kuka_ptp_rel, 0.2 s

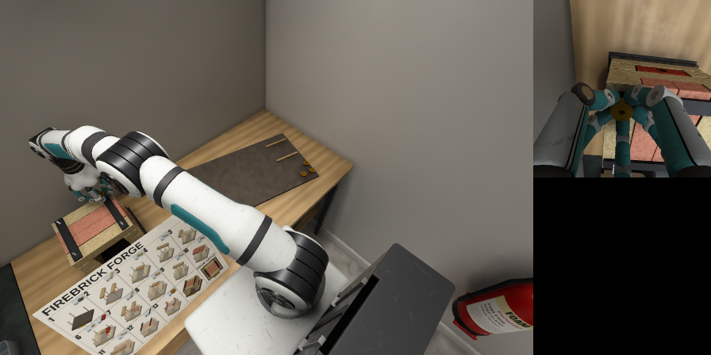R joints -18 63 50 0 67 -114, 748 221 180, 0 0 -100, -67 74 0, 21, tips 0 -19 146, 17 -6 146, 11 15 146, -10 16 145, -18 -5 146. Torso joints 781. Base. Camera -3 136 899, 43 -43 -79, -70 -71 0

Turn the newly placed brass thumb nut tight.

PTP_REL {A1 0.02, A2 -0.10, A3 0.22, A4 0.01, A5 -0.06, A6 22.75}
GRIP(6.0)
SET_index({index_x 0.2, index_y 1.1, index_z -0.7})
SET_ring({ring_x 0.0, ring_y -1.1, ring_z -0.6})
